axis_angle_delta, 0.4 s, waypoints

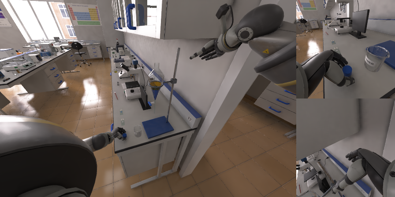R 626 63 514, 20 76 -62, 97 -26 0, 81, tips 13 -10 103, 18 89 104, 4 89 106, -11 90 102, -23 86 87. L 405 363 25, 42 -44 -79, -74 -68 -2, 43, tips 13 -12 105, 17 -67 106, 3 -67 106, -10 -66 102, -23 -67 92. Camera 126 40 607, 72 38 -58, 46 -89 0

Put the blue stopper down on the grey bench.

right position: 0.0 0.0 0.0; thumb: 0.0 0.0 0.0; index: 0.0 0.0 0.0; middle: 0.0 0.0 0.0; ring: 0.0 0.0 0.0; little: 0.0 0.2 -0.1
left position: -0.4 0.1 1.0; gripper: 4.6; thumb: 0.0 0.2 0.0; index: 0.0 -0.1 0.0; middle: 0.0 -0.1 0.0; ring: 0.0 -0.3 0.0; little: 0.0 -0.4 0.0
